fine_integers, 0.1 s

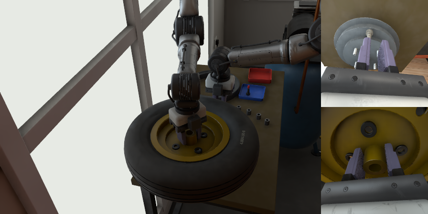R 530 -115 215, -1 0 -100, -71 71 1, 38. L 252 -74 151, 0 0 -100, 4 100 0, 18. Camera 1198 94 837, -74 -32 -59, -33 94 -10
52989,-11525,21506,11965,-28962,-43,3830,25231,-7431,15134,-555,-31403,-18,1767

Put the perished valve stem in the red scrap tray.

55773,-11992,22092,11983,-29026,2,53,27770,-8399,15186,-76,-31410,-8,1767
